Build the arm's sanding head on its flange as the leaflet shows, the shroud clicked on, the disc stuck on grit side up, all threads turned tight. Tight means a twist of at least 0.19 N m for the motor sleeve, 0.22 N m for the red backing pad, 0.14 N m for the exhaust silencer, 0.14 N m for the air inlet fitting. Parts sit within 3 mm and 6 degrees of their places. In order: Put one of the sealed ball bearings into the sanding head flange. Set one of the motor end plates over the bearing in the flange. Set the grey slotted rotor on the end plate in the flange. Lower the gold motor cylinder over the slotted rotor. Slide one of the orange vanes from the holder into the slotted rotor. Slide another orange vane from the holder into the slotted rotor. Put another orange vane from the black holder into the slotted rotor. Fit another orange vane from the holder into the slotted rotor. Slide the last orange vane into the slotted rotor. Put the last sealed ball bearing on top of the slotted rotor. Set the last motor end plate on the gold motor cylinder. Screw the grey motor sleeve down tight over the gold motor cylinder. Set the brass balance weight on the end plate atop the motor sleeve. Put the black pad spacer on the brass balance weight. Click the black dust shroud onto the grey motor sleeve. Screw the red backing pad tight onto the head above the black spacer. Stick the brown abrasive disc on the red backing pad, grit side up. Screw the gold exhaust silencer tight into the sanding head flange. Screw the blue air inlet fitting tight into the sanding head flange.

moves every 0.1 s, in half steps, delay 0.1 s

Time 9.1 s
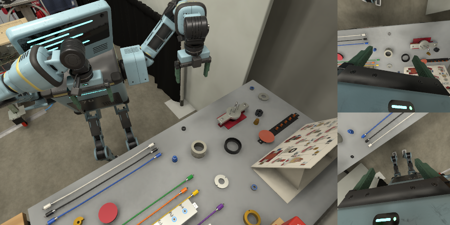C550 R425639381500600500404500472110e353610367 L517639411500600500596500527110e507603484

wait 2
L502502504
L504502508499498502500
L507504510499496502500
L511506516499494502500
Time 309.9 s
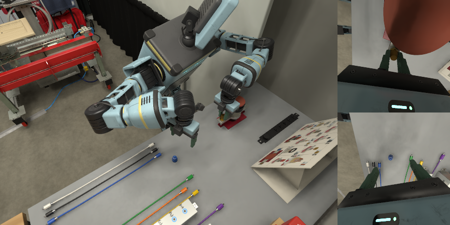C550 R507679363500600500579500438086e432642366 L560703410500600501556500417020e611645467

L498502500500610502500
L498502500500610500500
L498502500502610500500e502512500
L498502500502610502500
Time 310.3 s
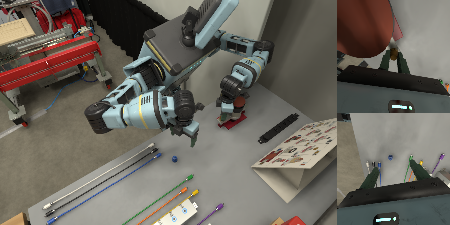C550 R507679363500600500579500438086e432642366 L560703410500600500476500403020e612649467

L498502500502608502500e500508498
L498502502500610500500
L498502502500610500500
L498502502502610502500e500510498
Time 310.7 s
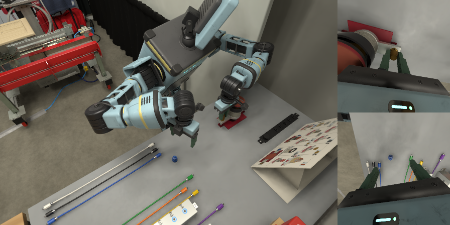C550 R507679363500600500579500438086e432643366 L560703410500600500412500453020e612651467

L498502502502608502500
L498502502500610500500
L498502502500610500500e500510498
L498502502502586502500
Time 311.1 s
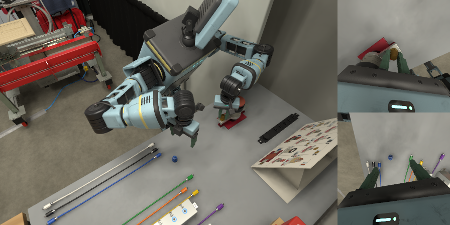C550 R507679363500600500579500438086e432642366 L560703410500600500406500534020e612653467

L498502502502540502500
hold
hold
L498502502500500500515
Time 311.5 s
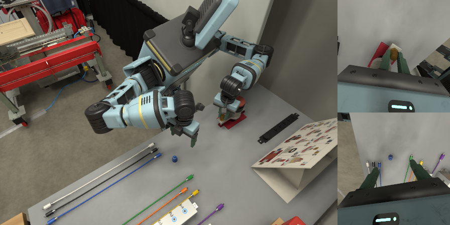C550 R507679363500600500579500438086e432642366 L560703410500600500419500559020e612654466

hold
hold
hold
L502500500500492500500
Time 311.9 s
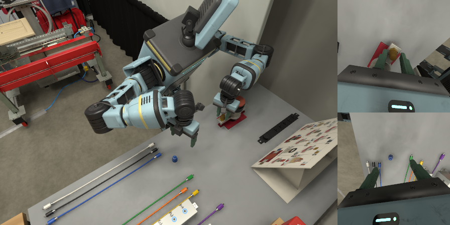C550 R507679363500600500579500438086e432642366 L559703410500600500419500559035e612654466

L502500500500458500500
L500500500500420500500e500490502
L500500500500402500500
L500500500500400500500
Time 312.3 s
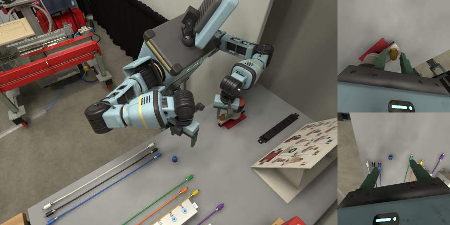C550 R507679363500600500579500438086e432642366 L559703410500600500402500521035e612653467

L500500500500398500500e500488502
L500500500500398500500
L500500500500400500500
L500500500500400500500e500490502
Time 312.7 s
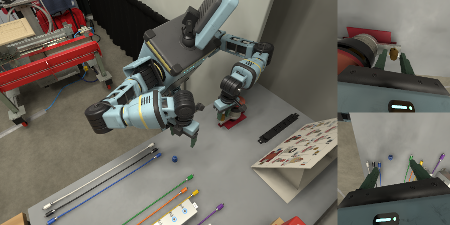C550 R507679363500600500579500438086e432643366 L559704410500600500416500446035e612651467

L500500500500400500500
L500498500500400500500
L500498500500400500500e498486500
L500500500500402498500
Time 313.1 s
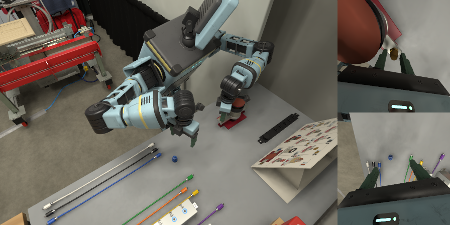C550 R507679363500600500579500438086e432643366 L559703410499600500476500403035e612650467

L500500500500398498500
L500502500500398500500e498486502
L500500500500400500500
L500500500500404500500
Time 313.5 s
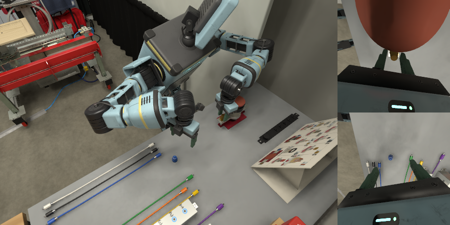C550 R507679363500600500579500438086e432642366 L559704410500600500542500409035e611647467

L500504500500428500500e498494500
L500506500500452500500
L500506500500462500500
L500504500500466500500
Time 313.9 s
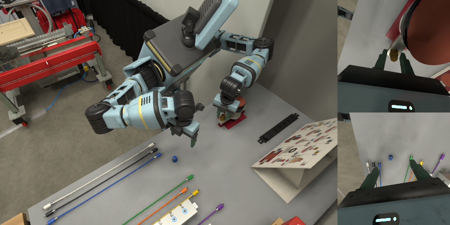C550 R507679363500600500579500438086e432643366 L559704410500600501586500449035e611645467

L500504500500480500500
hold
hold
L500500500500500500465
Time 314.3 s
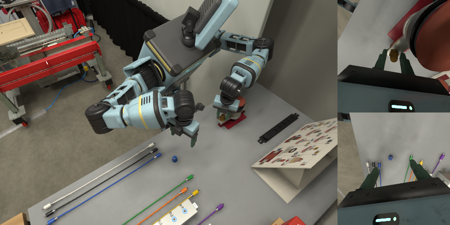C550 R507679363500600500579500438086e432643366 L559705410500600501592500461035e611645467

hold
hold
hold
L500500500500506500500e500494502
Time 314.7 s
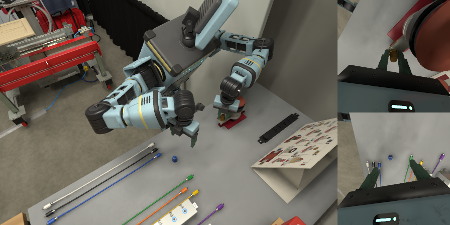C550 R507679363500600500579500438086e432643366 L560705410500600501592500461025e611645467

L500500500500538502500e500498500
L498500500500572502500
L498500500500586500500
L498500500500590500500
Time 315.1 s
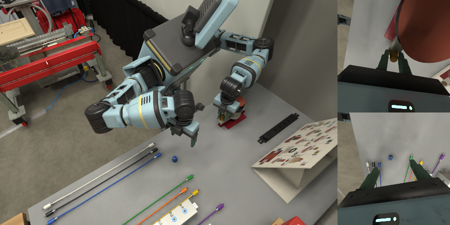C550 R507679363500600500579500438086e432642366 L560705410500600501572500430025e611645467

L498500500500590502500e502512500
L498500500500588502500
L498500500500590500500
L498500500502588500500e500508498
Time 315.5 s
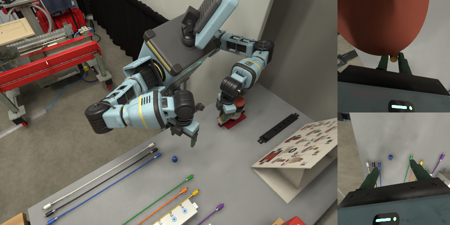C550 R507679363500600500579500438086e432642366 L560705410500600500519500402025e612648467

L498500500502588502500
L498500500500584502500
L500500500500554500500e500500500
hold
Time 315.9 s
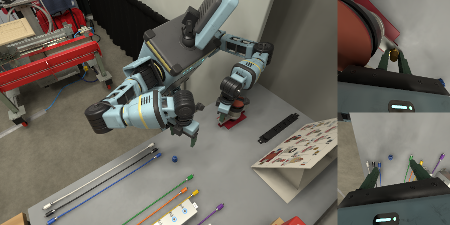C550 R507679363500600500579500438086e432642366 L559705410499600501450500413024e612651467

hold
hold
L500502500500532500500
L500502500500558500500
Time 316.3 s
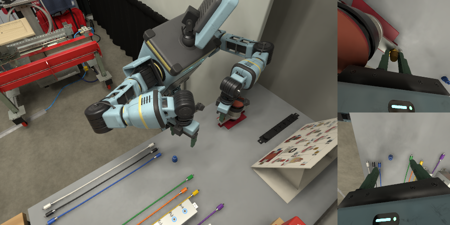C550 R507679363500600500579500438086e432642366 L559705410500600501445500416024e612650467

L500502500500542500500
hold
hold
R496512499500462500460 L500500500500504500510
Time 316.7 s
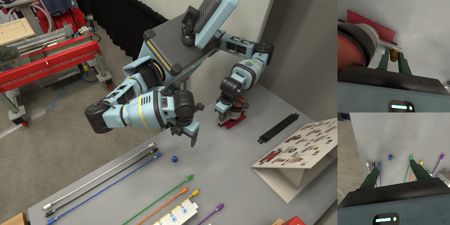C550 R507679363500600500579500438086e432642366 L559705410500600500428500431024e612651467

R493524497500422500460 L500496500
R491530497500410500460 L500470500
R490530500500408500471 L500438500
R490528500500410500500 L500414500e490454502
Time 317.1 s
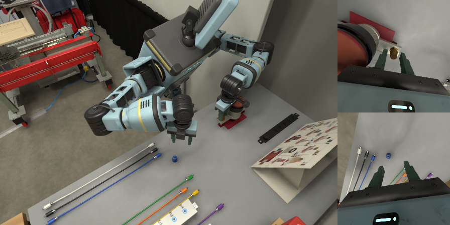C550 R506684362500600500599500489047e430645366 L560700410500600500427500432034e612650467

R491528497500410500500e488510504 L504408499e491446507
R491528497500408500500 L530422499
R491528497500408500500 L561446501500498500500
R492530499500408500500 L587472499500494500500
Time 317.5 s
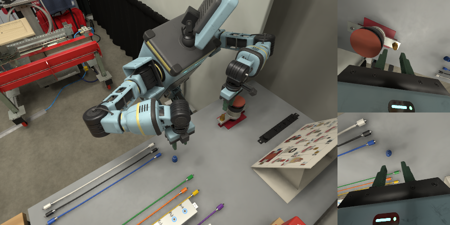C550 R504690362500600500583500556040e428649366 L564683410500600500427500432034e611640469

R492528499500408500500 L599490499500492500500
R491528497500408500500 L601498501500492500500
R491528497500408500500e487508506 L603498500500492500500e529502534
R492530499500408500500e487506506 L603498498500492500500e523498529
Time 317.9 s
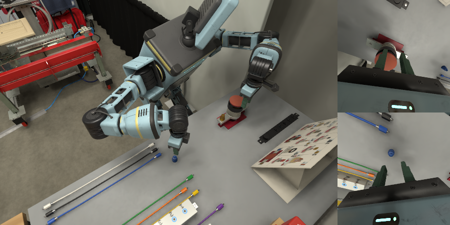C550 R502697361500600500527500596040e426653367 L586680410500600500431500428034e618641477

R492528499500410500500e488510504 L601496499500492498500
R490528498502410500500e489512506 L601498501500492498500
R490528498502408500500e487508506 L601498499500492500500
R491526497500410500500 L599498499500492500500
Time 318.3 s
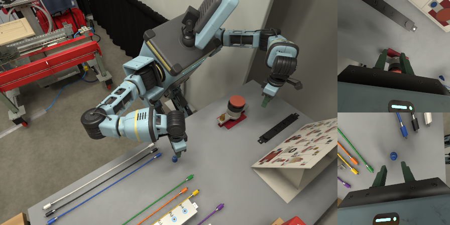C550 R500703361500600500466500594040e423654368 L605679409500600500435500424034e623641483

R494524499500416500500 L595496500500494498500
R496516501500450500500 L575500501500494498500
R498506498 L553498500
L528498500500498498500
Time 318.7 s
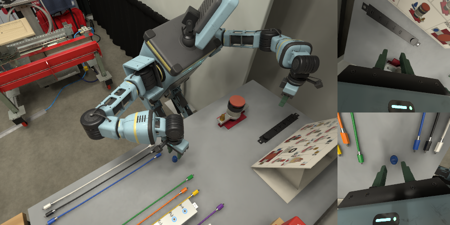C550 R499708361500600500421500562040e422656369 L625679409499600500439500421034e624642484

R500500500 L508500501
L500500500
hold
R500502500500498500500
R500514502500488500500
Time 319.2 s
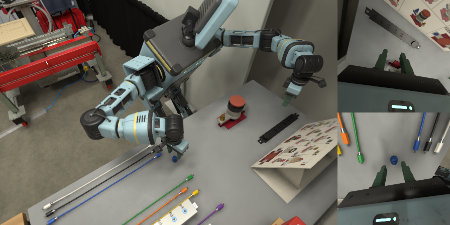C550 R498708361500600500421500561040e422656369 L629679409500600500439500420034e624642484

R498528502500480500500
R498532500500482500500
R500530500500488498500
R500528500
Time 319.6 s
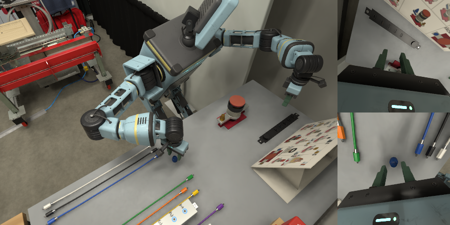C550 R498713361500600500415500552040e421658369 L629679409500600500439500420034e624642484

R498524500
R498514500
hold
hold
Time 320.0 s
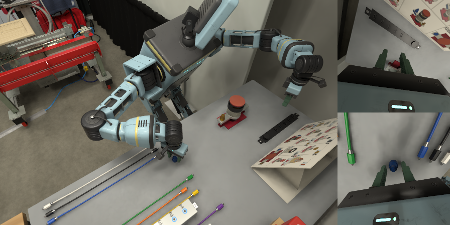C550 R498717361501600500413501550040e421659369 L629679409500600500439500420034e624642484

R502500500500500500460
hold
R500500500
hold
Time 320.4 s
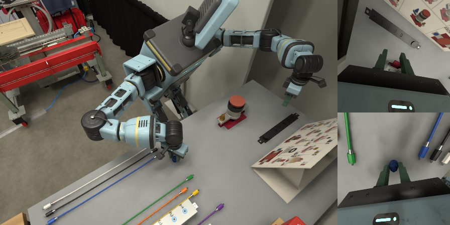C550 R498718361501600500413501550019e421659369 L629679409500600500439500420034e624642484

hold
hold
R505470503
R516444510500498500500
R539444528500482502500
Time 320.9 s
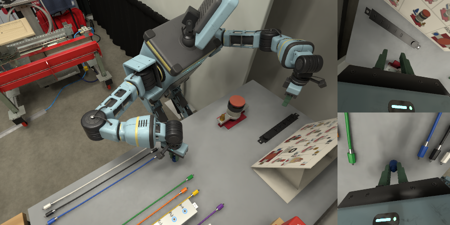C550 R499715361501600500413501550018e421658369 L629679409500600500439500420034e624642484

R562454547500466502500e562464472
R575458555500454500500
R578458557500446500500
R578462557500444500500
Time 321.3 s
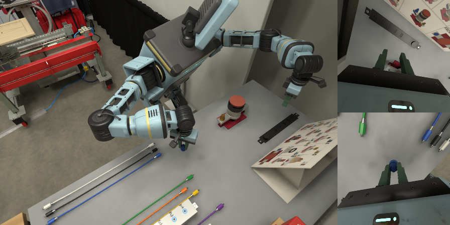C550 R511704370500600500404500529018e433651364 L629679409500600500439500420034e624643484

R578462557502444500500
R575462555502446500500
R575462555500444498500e593464498
R578462557500444498500e594464504
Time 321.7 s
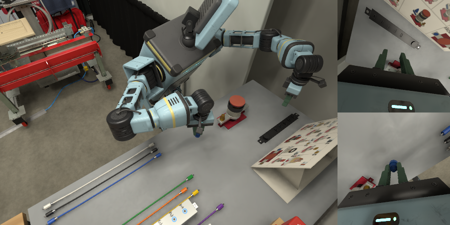C550 R528695383500600500401500486018e454645360 L629679409500600500439500420034e624642484

R578460557500444500500e597470509
R576462557500444500500e595474516
R578462557502444500500e594476522
R575462555500446500500e589478527
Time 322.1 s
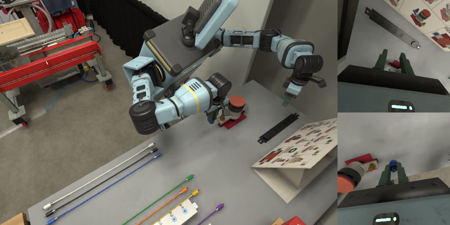C550 R543688394500600500413500450018e475638362 L629679409500600500439500420034e624642484

R576464557500444498500e590484533
R580470557500444498500e589490537
R582480558500444500500e592494545
R582492560500444500500e588498549
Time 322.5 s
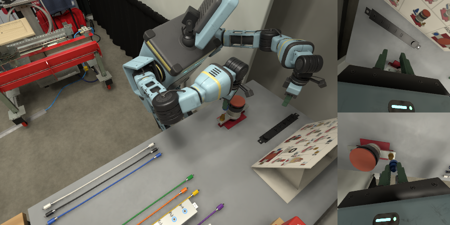C550 R562679408500600500447500415018e496634369 L629679409500600500439500420034e624642484

R582500562500444498500e585504554
R582504560500446498500e580510557
R580504559500446500500e576510563
R580506559500444498500e573512568
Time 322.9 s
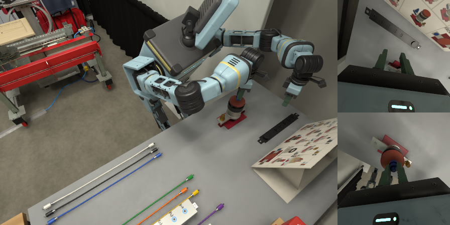C550 R578678420500600500482500402018e515635381 L629679409500600500439500420034e624642484

R573514554500448498500e563514565
R545534531500466498500
R518552511500484498500
R504560499500494498500
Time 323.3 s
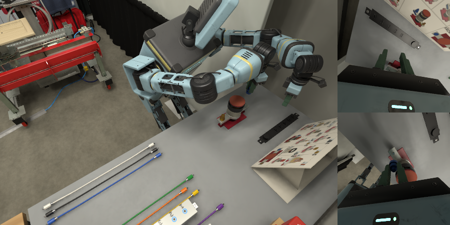C550 R595682433500600500523500403018e529638394 L629679409500600500439500420034e624642484

R500558498
R500552498500500500500
R500542500
R500526498
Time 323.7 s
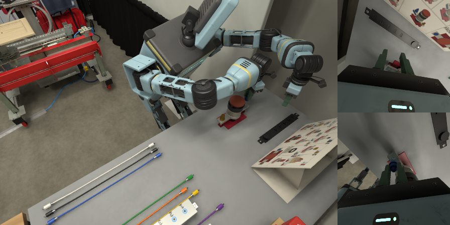C550 R595694433500600500526500403018e530645392 L629679409500600500439500420034e624642484

hold
hold
R500500500
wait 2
R500514500
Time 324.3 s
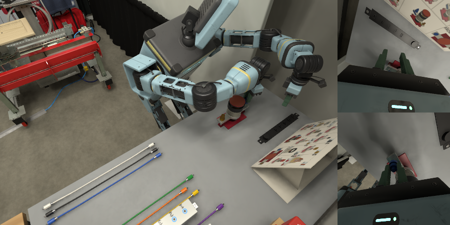C550 R595698433501600500526500403018e530646392 L629679409500600500439500420034e624642484

R498528500
R500528500
R500518500
R500510500
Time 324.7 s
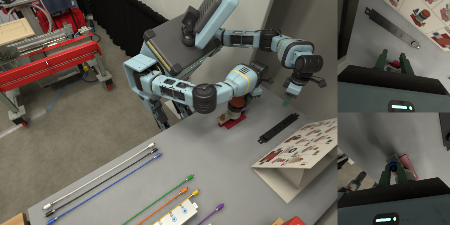C550 R595702433500600500526500403018e530649391 L629679409500600500439500420034e624642484

hold
hold
R500502500500544500500
R500502500500590500500e500488502
R500502500500606500500
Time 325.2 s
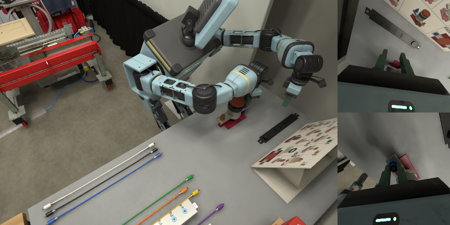C550 R595703433501600500521500402018e530649391 L629679409500600500439500420034e624642484

R500502500500606500500
R500502500500604500500
R500502500500606500500e498488502
R500502500500606500500
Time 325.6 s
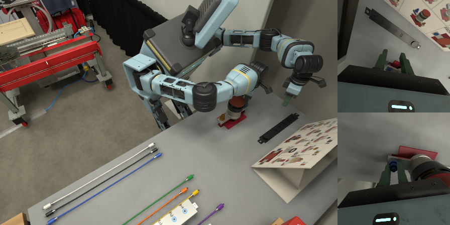C550 R595703433500600500445500416018e530647392 L629679409500600500439500420034e624642484

R500500498500606500500
R500500498500604500500
R498500498500606500500e496480503
R498500498500606500500
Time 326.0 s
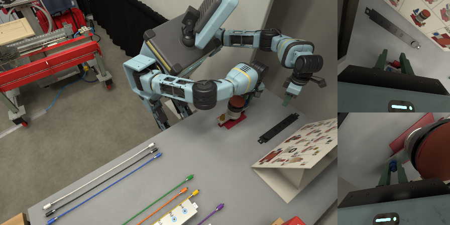C550 R595703433500600500400500492018e530644392 L629679409500600500439500420034e624642484

R498500498500606500500
R498498498500606500500
R498498498500606500500
R498498498500606500500e497478507
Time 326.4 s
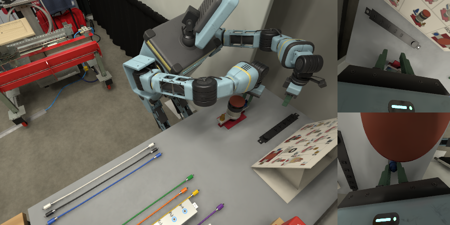C550 R596703433500600501425500567018e529641393 L629679409500600500439500420034e624642484

R498498498500604500500
R498498498500606500500
R498498500500604500500
R498496500500606500500
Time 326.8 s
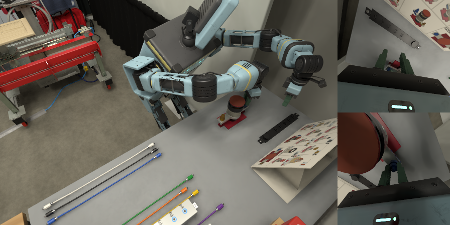C550 R596703433500600501497499600018e529636395 L629679409500600500439500420034e624642484

R498496500500606500500e498474512
R498496500500606500500
R498496500500606500500
R498496500500606500500
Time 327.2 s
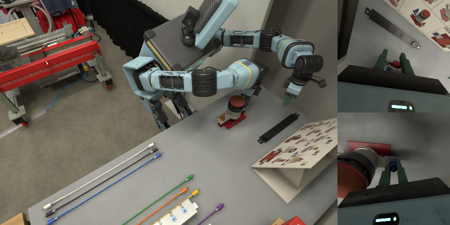C550 R596703433500600501563499578018e528632397 L629679409500600500439500420034e624642484

R498494500500606500500e497468521
R498494500500604500500
R498494502500606500500
R498494502500606500500
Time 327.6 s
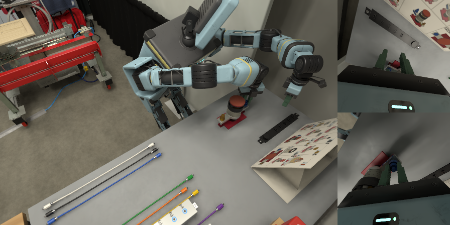C550 R595703433500600500600500498018e528626401 L629679409500600500439500420034e624642484

R498494502500598500500
R500492500500560500500
R500492500500522500500
hold
